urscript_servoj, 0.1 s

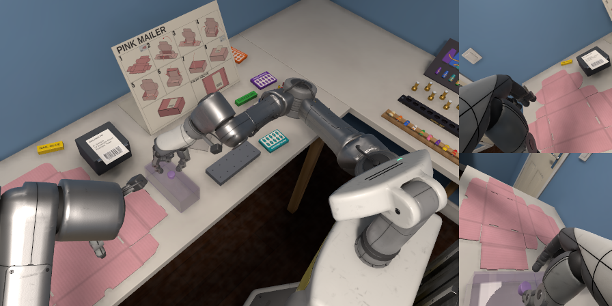R joints 63 47 -49 128 59 -78 42, 581 -38 105, 5 4 -100, 71 71 6, 19, tips 15 26 134, 17 76 135, 7 47 80, -11 43 72. L joints 98 88 -55 109 -86 91 -134, 509 283 334, 0 0 -100, -100 0 0, 104, tips 9 10 133, 25 -112 135, 6 -113 135, -11 -113 131. Torso joints 518. Camera 143 417 977, 30 -54 -78, -82 -56 7
servoj([1.0977, 0.8186, -0.8470, 2.2315, 1.0329, -1.3530, 0.7328]) # right
rq_move(208) # right
set_thumb([0.015, 0.026, 0.134]) # right
set_index([0.017, 0.076, 0.135]) # right
set_middle([0.007, 0.047, 0.080]) # right
set_ring([-0.011, 0.043, 0.072]) # right
servoj([1.7085, 1.5391, -0.9603, 1.9026, -1.5013, 1.5847, -2.3391]) # left
rq_move(0) # left
set_thumb([0.009, 0.010, 0.133]) # left
set_index([0.025, -0.112, 0.135]) # left
set_middle([0.006, -0.113, 0.135]) # left
set_ring([-0.011, -0.113, 0.131]) # left
set_torso([0.518])

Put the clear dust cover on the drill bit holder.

servoj([1.0674, 0.8243, -0.8561, 2.2291, 1.0091, -1.3321, 0.7169]) # right
rq_move(207) # right
set_thumb([0.015, 0.026, 0.135]) # right
set_middle([0.007, 0.048, 0.079]) # right
